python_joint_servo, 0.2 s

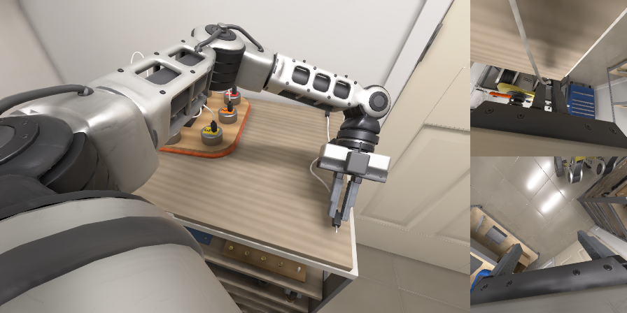R joints -6 116 27 105 -60 101 -154, 343 -381 292, 0 0 -100, 0 100 0, 110. L joints 91 32 -107 79 136 -88 -110, 389 101 67, -61 -34 -72, 50 -87 -1, 12. Torso joints 347. Base. Head 49 43. Camera 94 62 425, 48 55 -69, 75 -66 0
right.servo_j([-0.110, 2.018, 0.479, 1.830, -1.040, 1.767, -2.694])
right.gripper.move(0.110)
left.servo_j([1.580, 0.550, -1.869, 1.387, 2.380, -1.528, -1.920])
left.gripper.move(0.012)
torso.move(0.347)
base.move(0.000, 0.000, 0.000)
head.move(0.851, 0.759)

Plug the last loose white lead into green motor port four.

left.servo_j([1.712, 0.629, -1.876, 1.446, 2.338, -1.609, -1.843])
left.gripper.move(0.000)
head.move(0.849, 0.759)
